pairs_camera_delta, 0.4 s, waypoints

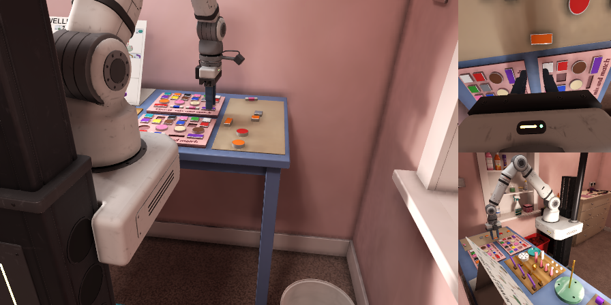R -58 -156 1122, -3 89 46, -17 45 -88, 33. Base. Camera 1229, 2 -88 -47

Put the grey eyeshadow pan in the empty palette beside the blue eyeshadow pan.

position x=+144 y=-10 z=+45 rotation rx=+0.0 ry=+2.4 rz=+1.0 | base forward=+0 left=+0 turn_left=+0.0
